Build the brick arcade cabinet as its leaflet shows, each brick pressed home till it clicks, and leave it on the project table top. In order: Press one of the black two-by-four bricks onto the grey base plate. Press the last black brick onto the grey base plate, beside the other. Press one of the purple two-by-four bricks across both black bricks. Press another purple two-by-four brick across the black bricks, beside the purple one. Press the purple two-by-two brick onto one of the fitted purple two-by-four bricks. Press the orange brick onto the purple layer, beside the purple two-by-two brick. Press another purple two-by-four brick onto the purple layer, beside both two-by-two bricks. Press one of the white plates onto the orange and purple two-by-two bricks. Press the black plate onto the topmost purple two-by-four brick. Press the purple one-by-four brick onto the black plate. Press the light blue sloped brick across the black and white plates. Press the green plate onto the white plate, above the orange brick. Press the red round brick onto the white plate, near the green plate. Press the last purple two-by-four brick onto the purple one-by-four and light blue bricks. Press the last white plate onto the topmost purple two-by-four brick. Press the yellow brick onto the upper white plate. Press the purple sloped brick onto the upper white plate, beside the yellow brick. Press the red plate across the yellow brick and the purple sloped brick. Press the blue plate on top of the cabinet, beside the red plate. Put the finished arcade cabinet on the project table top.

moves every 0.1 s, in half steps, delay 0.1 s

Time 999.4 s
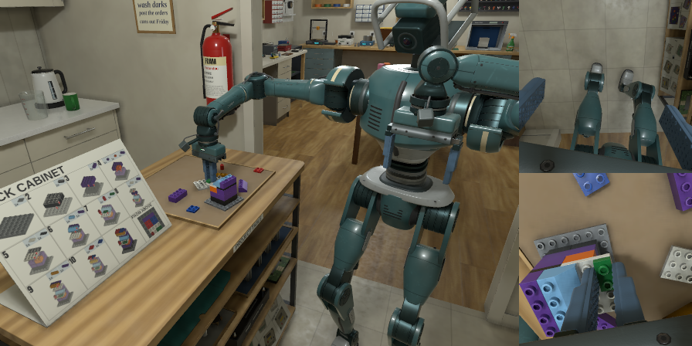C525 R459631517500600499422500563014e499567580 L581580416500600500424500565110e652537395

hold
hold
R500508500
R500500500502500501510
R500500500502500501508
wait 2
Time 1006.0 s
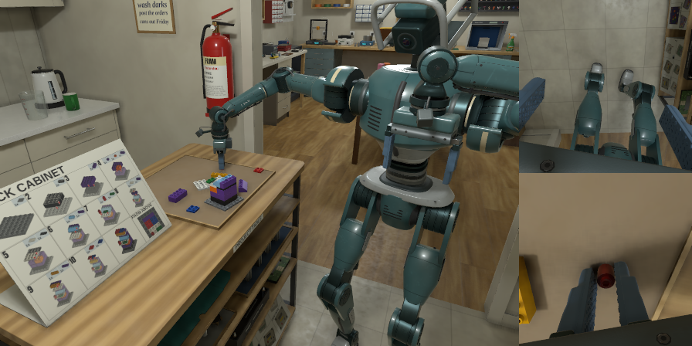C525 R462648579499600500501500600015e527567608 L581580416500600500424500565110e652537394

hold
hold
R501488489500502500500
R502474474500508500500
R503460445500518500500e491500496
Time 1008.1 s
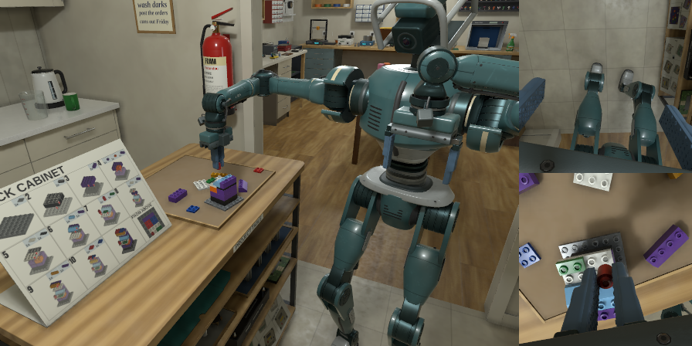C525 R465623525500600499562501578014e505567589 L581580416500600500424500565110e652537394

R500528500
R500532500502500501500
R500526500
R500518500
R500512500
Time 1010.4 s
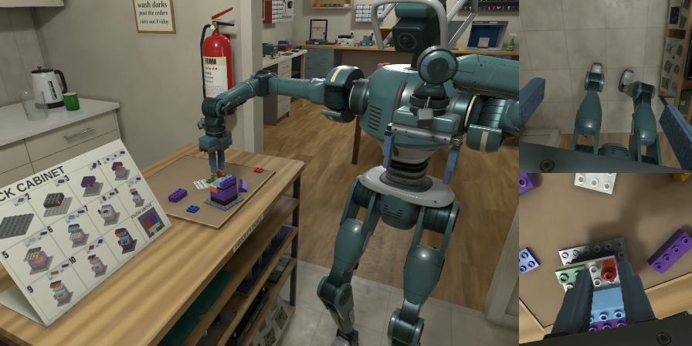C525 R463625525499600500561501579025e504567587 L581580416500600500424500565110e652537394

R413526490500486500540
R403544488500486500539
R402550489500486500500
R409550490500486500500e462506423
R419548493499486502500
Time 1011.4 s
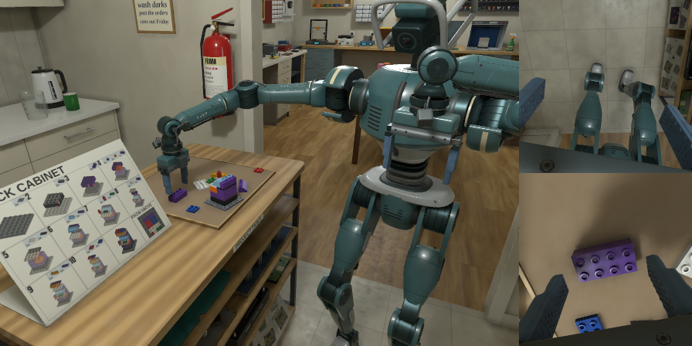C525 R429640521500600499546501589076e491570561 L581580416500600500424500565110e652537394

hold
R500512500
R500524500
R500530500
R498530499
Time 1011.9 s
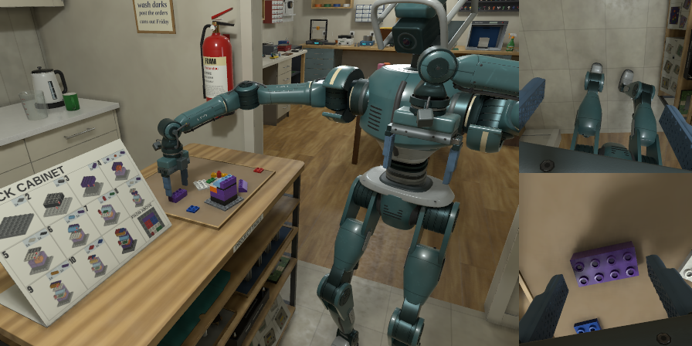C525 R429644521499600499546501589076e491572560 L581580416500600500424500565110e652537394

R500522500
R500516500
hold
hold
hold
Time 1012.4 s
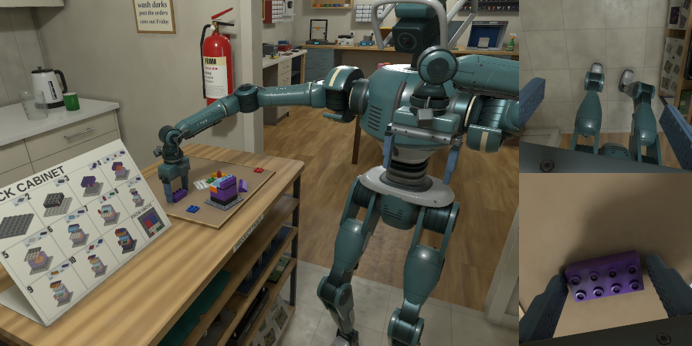C525 R429648521499600499546501589076e491573559 L581580416500600500424500565110e652537394

R501500498500500500460
R500500500500500500460
R500500500500500500460
R500500500500500500460
R500500500500500500490
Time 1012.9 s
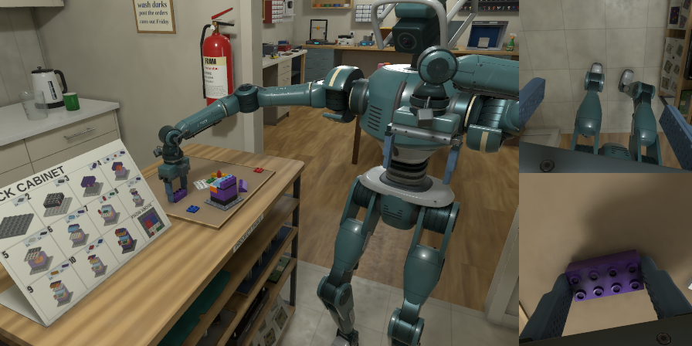C525 R429648521499600499546501589062e491573559 L581580416500600500424500565110e652537394

R500500500500500500490
R500500500500500500490
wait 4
R500480500500502500500
R505458498
R521432495500506500500
R542420492500508500500
R565424486501510498500
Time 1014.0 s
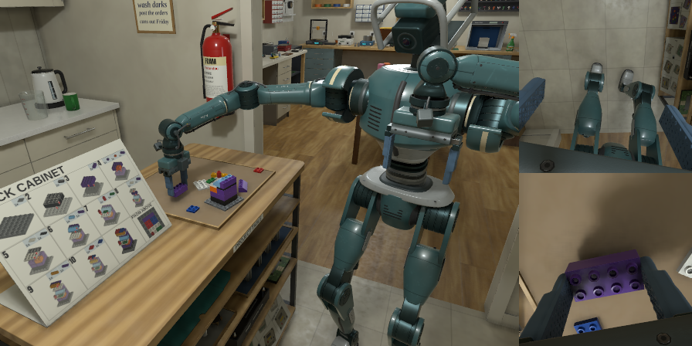C525 R432638520499600499549501587062e493569565 L580580416500600500424500565110e652537394

R585436482501510498500
R596448478501510498500
R600454478499510497500
R600458478499510497500
R598462478501510498500
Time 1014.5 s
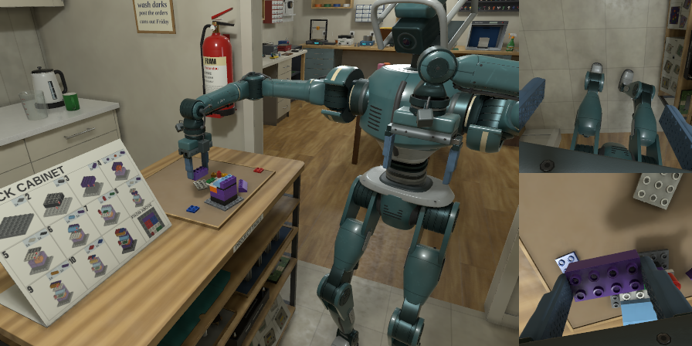C525 R454623516499600499556501583062e498566578 L581580416500600500424500565110e652537394

R588476481501510498500
R572490485499508497500
R546508489
R523518494501502498500
R508514497
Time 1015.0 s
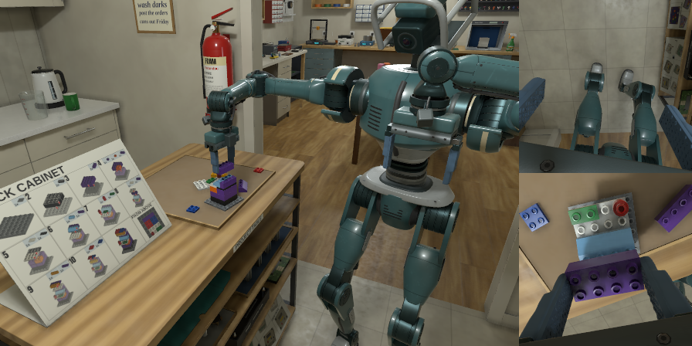C525 R472619512499600499562501579062e500566582 L581580416500600500424500565110e652537394

R503506499
hold
hold
R500508500
R500514500
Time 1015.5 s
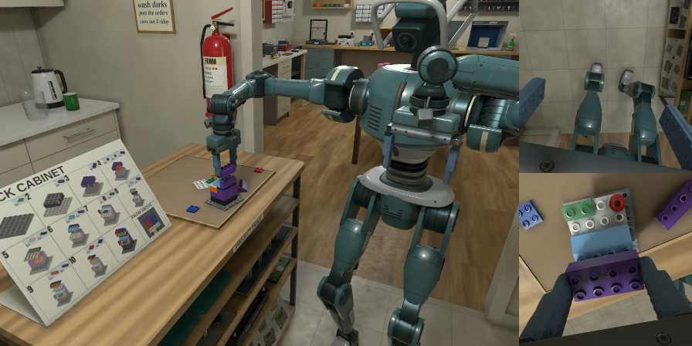C525 R473621512500600500562500579062e500566582 L581580416500600500424500565110e652537394

R500518500
R500516500
R500512500
R500510500
R500514500
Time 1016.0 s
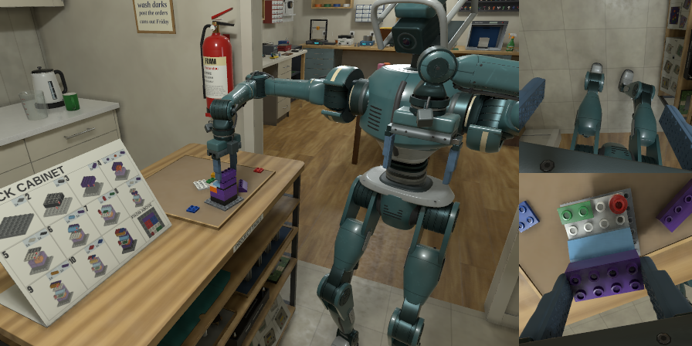C525 R473625512500600500562500579062e500567582 L581580416500600500424500565110e652537394

R500522500
R500530500
R499538502
R499534502
hold
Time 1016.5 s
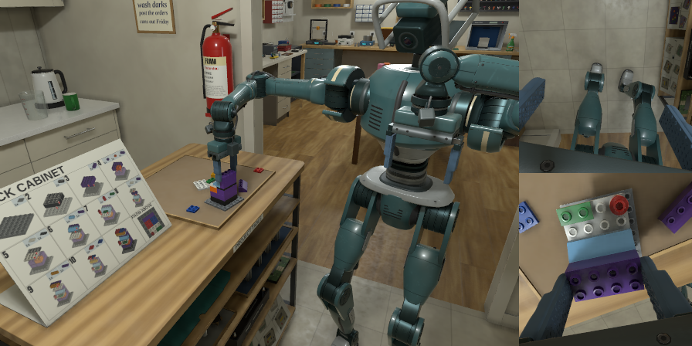C525 R473626512499600500562501579062e500567581 L581580416499600500424499565110e652537394

hold
R500518500
R500506500500500500511
R500504500
R500502500
hold
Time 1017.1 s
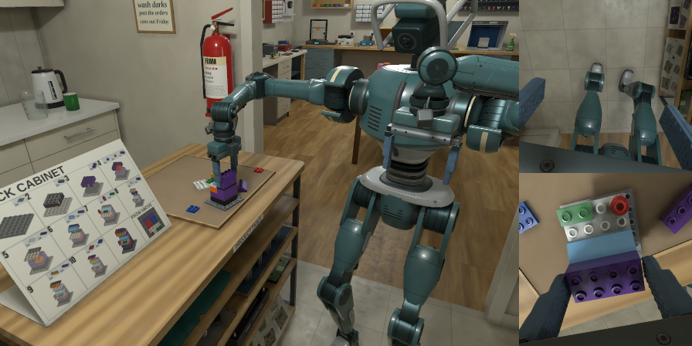C525 R473627512499600500562501579073e500567582 L580580416500600500424500565110e652537394

R500494500
R499480502
R496460503
R493444510500488500500
R484444519500474500503
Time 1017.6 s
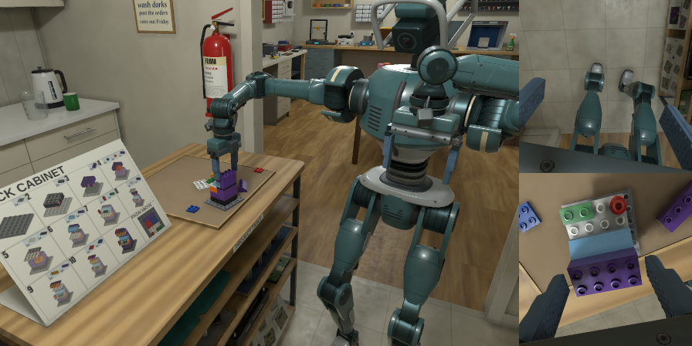C525 R472621512499600499561501579073e501566582 L581580416500600500424500565110e652537394

R475468532501466498500
R469494540501464498500
R467516544500464500500
R469528545500462500500
R469534545500462500500
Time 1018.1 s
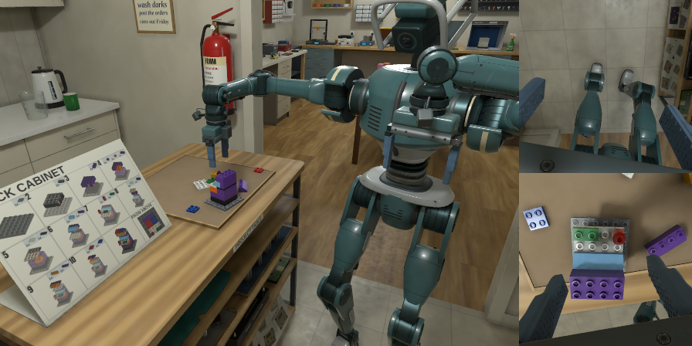C525 R465617521499600499534501594076e504566587 L581580416500600500424500565110e652537394

R467536544500462500500
R467536544500462500500
R469536545500460500500
R470536543500460500500
R470536543499462502500
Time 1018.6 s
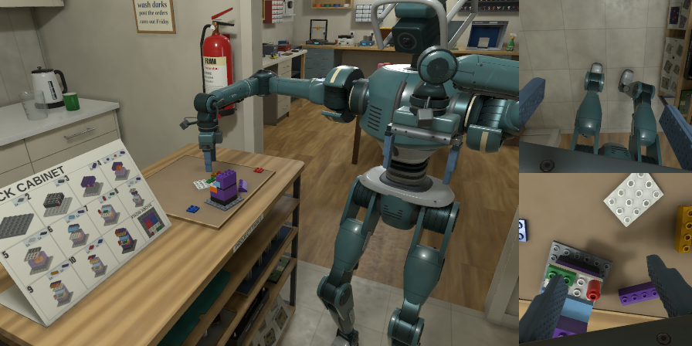C525 R457626533500600499499501600076e506567590 L581580416500600500424500565110e652537394

R470538543499462502500
R471540539502462501500
R474542534502462501500
R479542528500466500500
R487534518500476500500
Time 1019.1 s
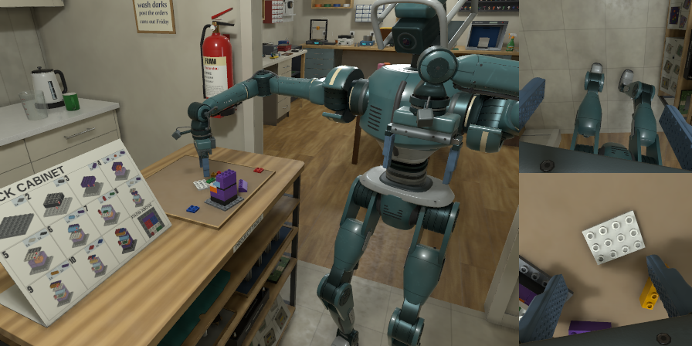C525 R450636543500600500466500594076e506567590 L581580416500600500424500565110e652537394

R494524508500484500500
hold
hold
R501500498
hold
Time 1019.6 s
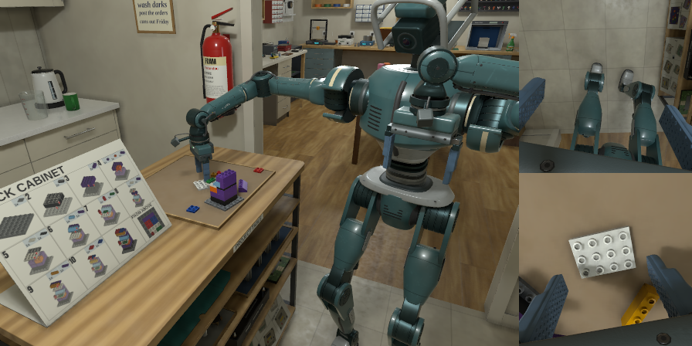C525 R448641544500600500457500590076e506567589 L581580416500600500424500565110e652537394

R500502500
R502514501
R502528501
R500536500
R500534500
R500526500
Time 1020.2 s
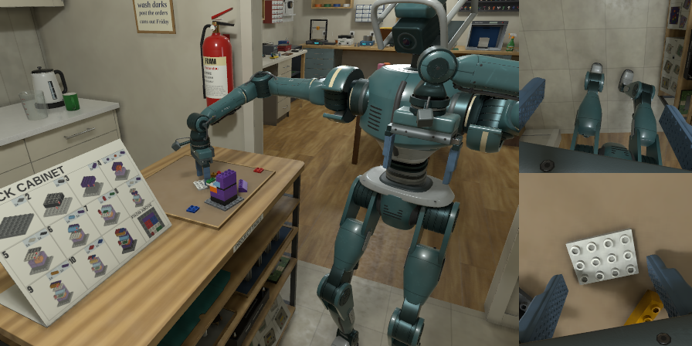C525 R448646544500600500457500590076e505568588 L581580416500600500424500565110e652537394

R500516500
hold
R500502500
R500500500500500500460
R500500500500500500460
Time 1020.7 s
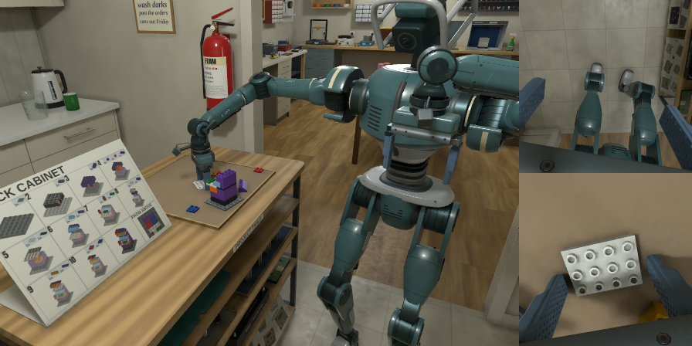C525 R448649544500600500457500590076e504568587 L581580416500600500424500565110e652537394

R500500500500500500460
R500500500499500502460
R500500500500500500490
R500500500500500500490
R498500499500500500490
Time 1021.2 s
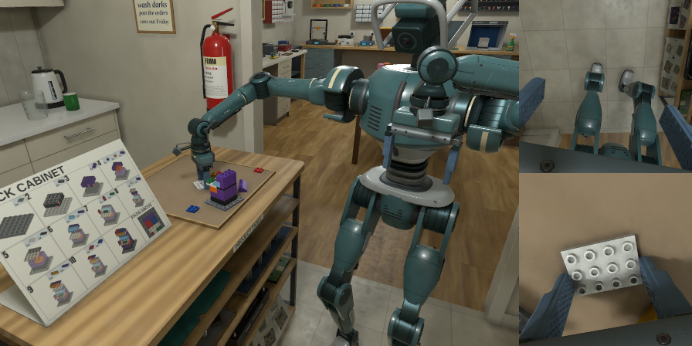C525 R448649544500600500457500590063e504568588 L581580416500600500424500565110e652537394

R500500500
hold
hold
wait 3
R500484500500502500500
R500468500500508500500
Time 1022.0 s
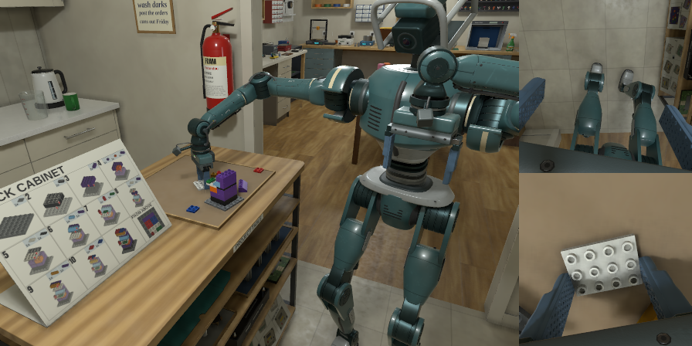C525 R448648544500600499457500590063e505568588 L580580416500600500424500565110e652537394

R501450498500520500500
R503440495500530500500
R508438488500534500500
R513440482500536500500
R520444474500538500500
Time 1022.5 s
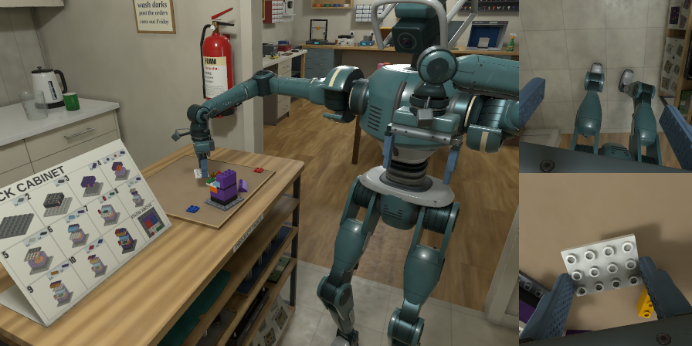C525 R450634542499600499481501598063e507567591 L581580416500600500424500565110e652537394

R524450465501538498500
R530458457501538498500
R533468452500536500500
R536474451500536500500
R536476451500536500500
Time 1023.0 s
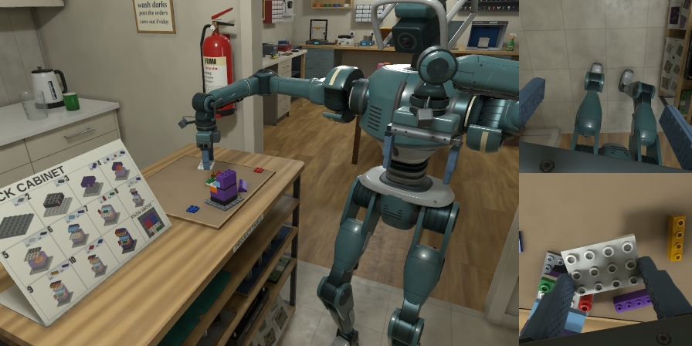C525 R458623531499600500515500599063e506566590 L581580416500600500424500565110e652537394

R536478451498538499500
R537476449498538499500
R538478450501538498500
R538480450500536500500
R536484451500534500500
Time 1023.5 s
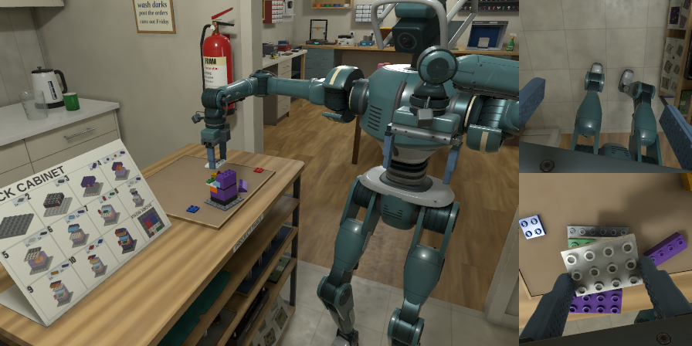C525 R468617519499600500547501588063e503566585 L581580416500600500424500565110e652537394

R533490456500532500500
R521498470500524500500
R513506484498514499500
R505506494498506499500
hold
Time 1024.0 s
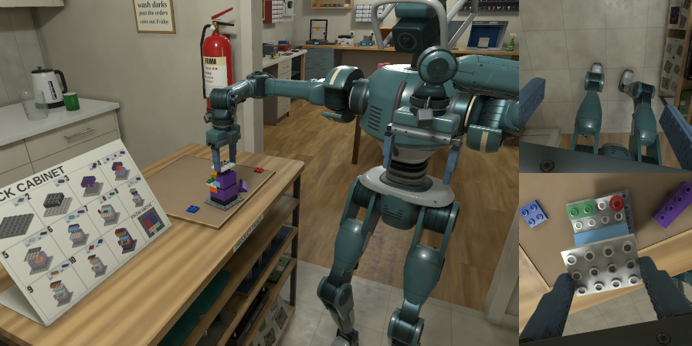C525 R473617512499600499562501578063e500567582 L580580416500600500424500565110e652537394

hold
hold
R500508500
R500516500
R500518500
R498516499
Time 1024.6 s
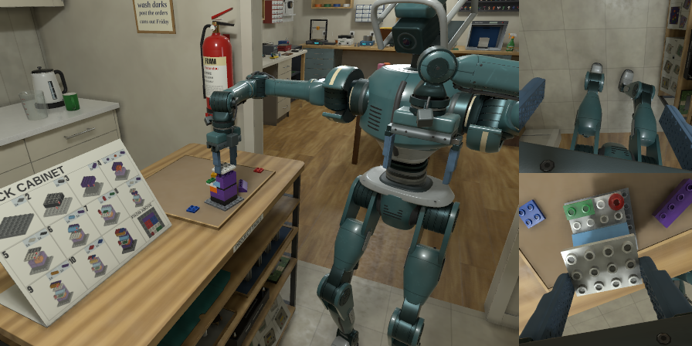C525 R473619512499600499562501578063e500567582 L581580416500600500424500565110e652537394

R500512500
R500510500
R500516500
R500522500
R500530500501500498500
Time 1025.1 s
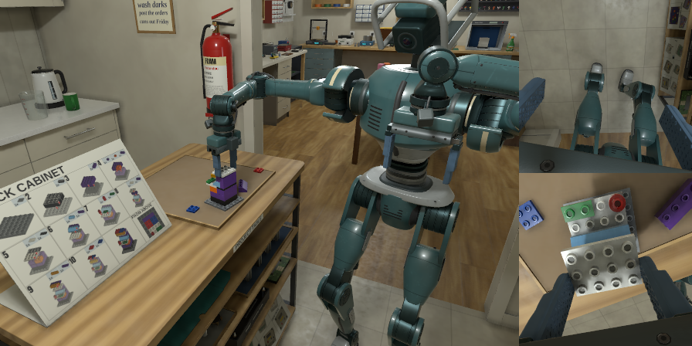C525 R473621512499600499562502578063e500567582 L581580416499600500424500565110e652537394

R500538500
R500534500
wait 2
R500518500
R500506500501500498510
R500502500
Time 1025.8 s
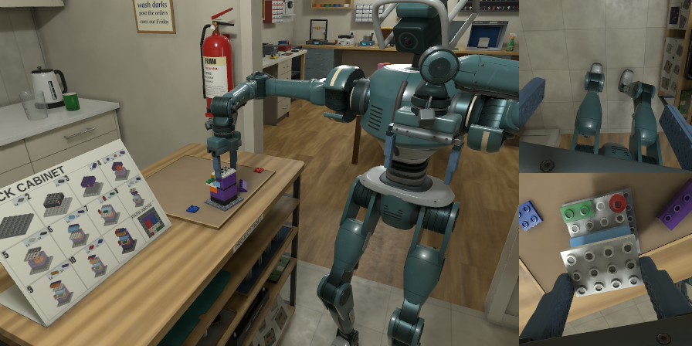C525 R473622512499600499562501578063e500568582 L581580416500600500424500565110e652537394

hold
hold
R500496500
R499484502
R497468505500500500460
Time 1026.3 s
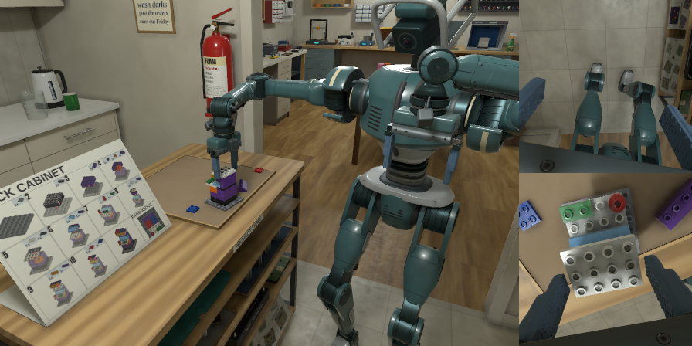C525 R473622512500600500562501578073e500568582 L581580416500600500424500565110e652537394

R496460518500496500460
R491466536500490500460
R485486562500484500466
R481506582500480500500
R479522597500478500500e546496556
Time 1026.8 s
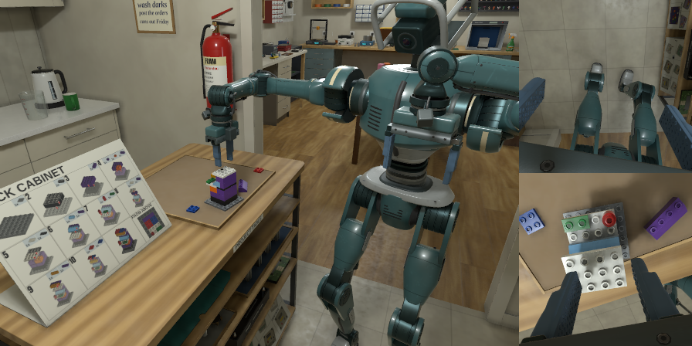C525 R470615521499600499555501583040e506566590 L581580416500600500424500565110e652537394

R479530597500478500500e547500553
R476534598500478500500e546500547
R476536598500476500500e542496541
R480544590500476500500e538496532
R481554582502478501500e529496523
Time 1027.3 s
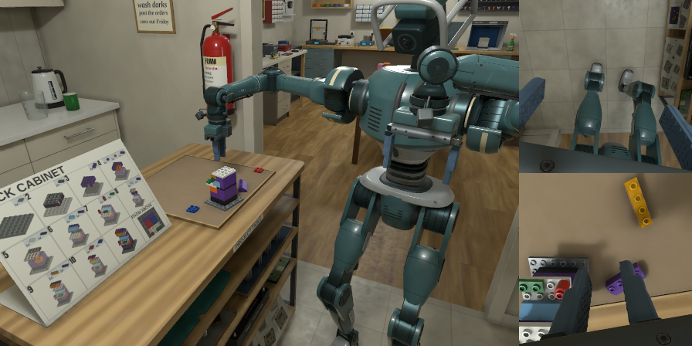C525 R464624546500600499537501593028e517565601 L580580416500600500424500565110e652537394

R487566563502480501500e517502515
R490570542500480500500e508502506
R496556518500486500500e498500499
R499538506500492500500
R500518500
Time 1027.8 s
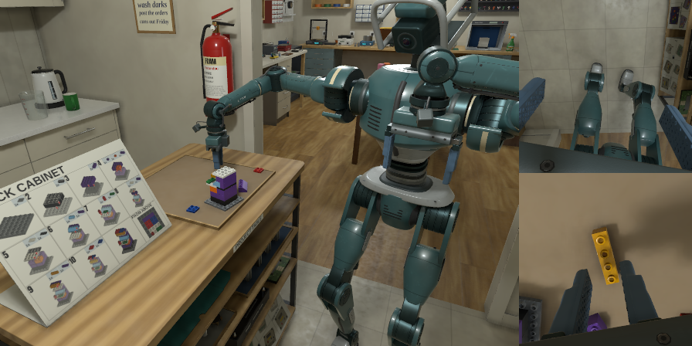C525 R462639558500600500522500598028e519565602 L580580416500600500424500565110e652537394

hold
hold
R500512500
R500524500
R500532500
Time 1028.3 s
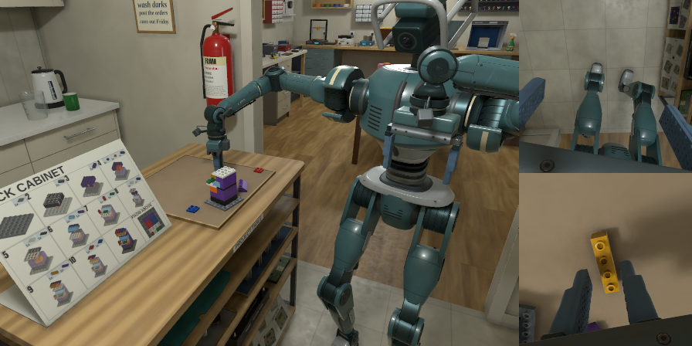C525 R462643558500600499521501598028e518565602 L581580416500600500424500565110e652537394

R500528500
R500522500
R500514500
R500508500
hold
